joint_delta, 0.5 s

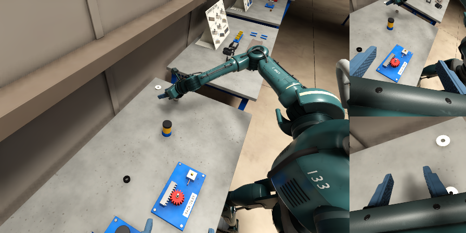R joints 101 63 -121 96 42 -47 -100, 599 -422 92, 70 -24 -68, -34 -94 -1, 56. L joints 46 60 -11 106 -51 88 -35, 397 224 326, 3 -90 -44, -99 -8 9, 110. Torso joints 395. Base. Camera 419 304 736, 10 -67 -74, -97 -23 7

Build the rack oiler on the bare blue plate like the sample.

R467484469266612664370500 L504499499499500501502500 T498 B500500500
